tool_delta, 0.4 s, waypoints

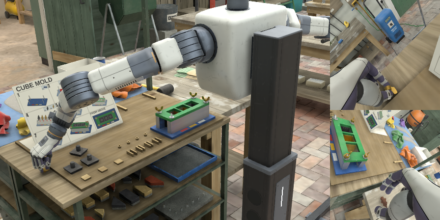R 274 658 1899, 0 100 0, -99 0 10, 35, tips 15 22 125, 24 71 125, 6 72 125, -10 40 66, -22 39 60. L -495 846 1375, 0 100 0, 85 0 53, 0, tips 15 -36 125, 16 -56 126, 7 -43 74, -10 -40 66, -22 -39 59. Base. Camera 861, -2 41 91, 100 4 0

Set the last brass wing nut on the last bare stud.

R500500500500500500501t500500500i500500500r500500500l500500500 L501500497500500500501t501490496i501509496m500500495r500500495l501498495 B500501500
